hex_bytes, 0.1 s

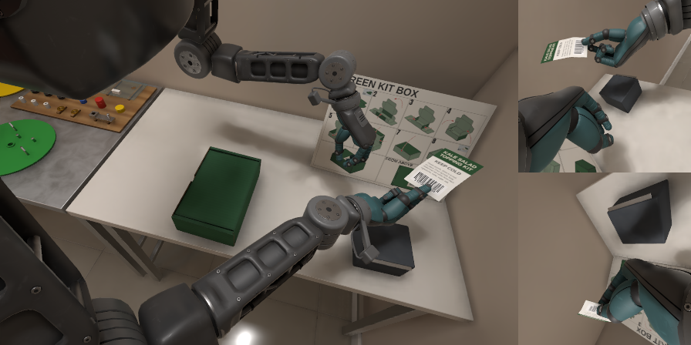R 347 397 274, 80 -49 34, 46 87 17, 0, tips 15 39 124, 17 49 125, 6 45 63, -10 42 56. L 252 489 428, -4 100 -5, -75 0 66, 6, tips 15 -36 124, 21 -57 125, 4 -57 125, -13 -58 122. Base. Camera 1455, 5 79 61, 100 -7 0

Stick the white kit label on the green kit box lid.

7CD7FC7837BE90D7CFFFF800800800800800800800800800800800800800800800800800800EF9800800800800800800800800800800800800800800800
